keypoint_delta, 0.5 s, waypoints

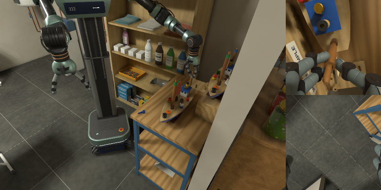R -319 435 598, 0 100 0, 97 0 23, 126, tips 0 -75 146, 12 74 147, -12 74 147. L 332 591 971, 10 100 -2, -56 7 82, 3, tips 0 9 144, 12 -14 146, -12 -7 145. Base. Camera 785, 0 62 79, 100 0 0

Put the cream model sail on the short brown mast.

R501500500i500500500m500500500 L501500502490500511507498485t500511500i500489500m500488500 B500500500
